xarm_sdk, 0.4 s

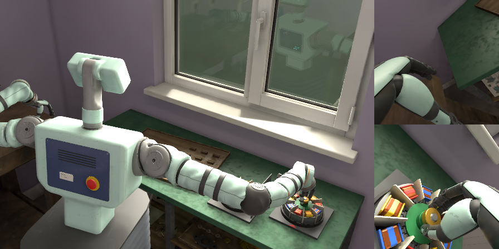R 373 -687 839, 0 0 -100, 91 -41 0, 24, tips 13 21 104, 20 57 105, 5 58 105. L 357 457 970, 0 0 -100, -100 0 0, 81, tips 13 10 103, 18 -89 104, 3 -90 105. Base. Camera -833 -640 1782, 82 29 -49, 34 -94 1
right.set_servo_cartesian([373.2, -686.6, 838.7, 179.8, 0.1, 66.1])
right.set_gripper_position(249)
right.move_thumb(13.0, 21.3, 104.2)
right.move_index(20.1, 57.1, 105.2)
right.move_middle(5.5, 57.9, 105.5)
left.set_servo_cartesian([356.5, 456.7, 970.2, 179.8, 0.1, -90.0])
left.set_gripper_position(850)
left.move_thumb(12.7, 10.3, 103.3)
left.move_index(17.8, -89.0, 104.3)
left.move_middle(3.5, -89.5, 105.3)
base.move(0.0, 0.0, 0.0)

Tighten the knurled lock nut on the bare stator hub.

right.set_servo_cartesian([373.1, -686.5, 838.7, 179.9, 0.1, 66.0])
right.set_gripper_position(67)
right.move_thumb(16.0, 51.5, 92.1)
right.move_index(17.4, 39.3, 100.2)
right.move_middle(4.8, 41.7, 98.9)
left.set_servo_cartesian([356.8, 456.9, 969.8, 179.8, 0.0, -90.0])
base.move(-0.1, 0.0, 0.0)
